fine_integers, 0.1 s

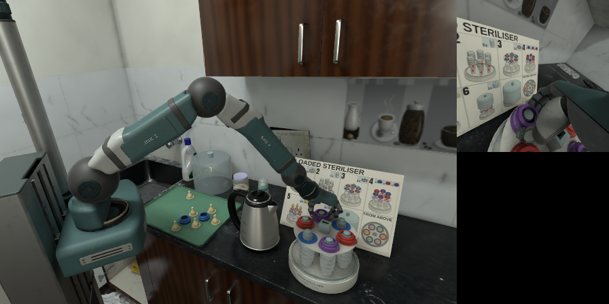R 728 -66 178, 12 24 -96, 88 -47 0, 48, tips 16 15 124, 24 77 125, 6 77 125. Base. Camera 164 -662 752, 33 86 -38, 92 -38 -7
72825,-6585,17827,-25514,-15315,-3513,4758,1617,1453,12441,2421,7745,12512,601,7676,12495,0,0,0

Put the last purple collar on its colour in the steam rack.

72834,-6577,17117,-25500,-15323,-3541,3312,1711,2562,12332,2314,7223,12476,665,7280,12418,-1,2,-3
